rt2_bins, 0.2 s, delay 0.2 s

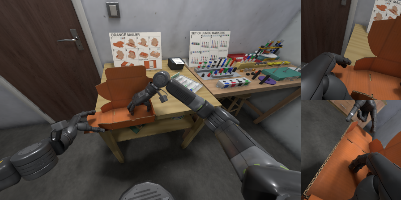R 506 -49 820, 0 1 -100, 0 100 1, 72, tips 15 3 125, 23 90 126, 6 91 125, -10 41 67, -22 39 60. L 463 161 849, 39 -66 -64, -89 -46 -6, 96, tips 15 12 123, 24 -106 124, 6 -107 125, -10 -40 67, -21 -39 60. Base. Head -12 36. Camera 159 -17 1267, 68 -17 -71, -21 -98 4

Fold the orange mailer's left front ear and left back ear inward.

0 128 128 120 124 128 129 64 128 128 128 128 128 128 128 128 128 128 128 128 128 128 128 128 128 128 128 128 128 0 128 128 128 128 128 128 128 128 128 128 128 128 128 128 128 128 128 128 128 128
